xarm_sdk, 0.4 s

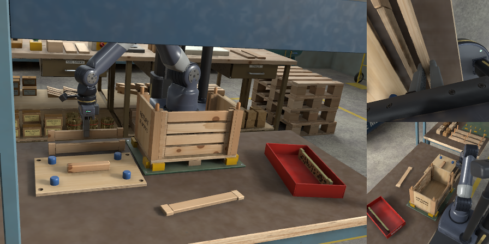R 245 -455 54, 0 0 -100, -100 0 0, 11. Base. Camera 1649 -642 635, -87 36 -34, 35 93 10
arm.set_servo_cartesian([245.3, -455.2, 54.1, 179.9, 0.2, -89.8])
arm.set_gripper_position(84)
base.move(0.0, 0.0, 0.0)

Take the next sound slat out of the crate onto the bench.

arm.set_servo_cartesian([245.2, -455.1, 14.7, 179.9, 0.1, -89.8])
arm.set_gripper_position(2)
